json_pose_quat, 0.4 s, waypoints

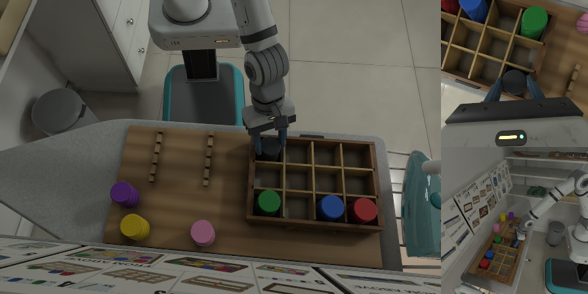R 598 221 964, 37 11 -92, 28 -96 0, 51. Base. Camera 892 113 1649, -39 -2 -92, 3 100 -3
{"arm": {"position": [0.598, 0.221, 0.964], "rotation": [0.029, -0.971, -0.139, -0.193], "gripper": 0.051}, "base": [0.000, 0.000, 0.000]}

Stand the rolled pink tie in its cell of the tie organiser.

{"arm": {"position": [0.598, 0.221, 0.963], "gripper": 0.066}}
